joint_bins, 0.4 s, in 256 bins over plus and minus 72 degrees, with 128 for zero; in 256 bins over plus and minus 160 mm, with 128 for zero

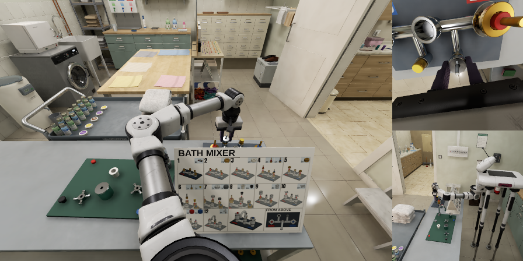R joints -29 94 91 88 86 89 117, 785 -147 939, 0 0 -100, -7 100 0, 32. Torso joints 663. Base. Camera 254 0 1462, 75 0 -66, 0 -100 0

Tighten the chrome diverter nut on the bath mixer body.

128 126 126 128 130 130 185 53 127 128 128 128
